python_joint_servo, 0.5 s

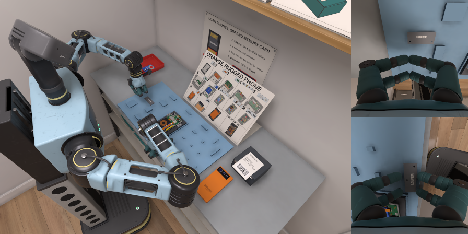R joints 83 41 -106 132 -118 82 83, 343 -105 18, 18 -4 -98, -96 -21 -17, 25, tips 19 -21 109, 19 21 109, -19 21 109, -19 -21 109. L joints 72 71 -79 129 -99 89 -20, 369 245 72, 0 0 -100, 20 -98 0, 0, tips 19 5 109, 19 -8 109, -19 -6 108, -19 7 108. Torso joints 647. Base. Camera 175 -588 900, 28 56 -78, 90 -44 1
right.servo_j([1.456, 0.714, -1.842, 2.308, -2.054, 1.430, 1.456])
right.gripper.move(0.025)
right.move_thumb(0.019, -0.021, 0.109)
right.move_index(0.019, 0.021, 0.109)
right.move_middle(-0.019, 0.021, 0.109)
right.move_ring(-0.019, -0.021, 0.109)
left.servo_j([1.253, 1.241, -1.382, 2.258, -1.720, 1.548, -0.356])
left.gripper.move(0.000)
left.move_thumb(0.019, 0.005, 0.109)
left.move_index(0.019, -0.008, 0.109)
left.move_middle(-0.019, -0.006, 0.108)
left.move_ring(-0.019, 0.007, 0.108)
torso.move(0.647)
base.move(0.000, 0.000, 0.000)

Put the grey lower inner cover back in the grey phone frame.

right.servo_j([1.438, 0.714, -1.858, 2.297, -2.082, 1.415, 1.454])
right.move_index(0.019, 0.020, 0.109)
left.move_thumb(0.019, 0.004, 0.108)
left.move_index(0.019, -0.007, 0.108)
left.move_middle(-0.019, -0.005, 0.107)
left.move_ring(-0.019, 0.006, 0.107)
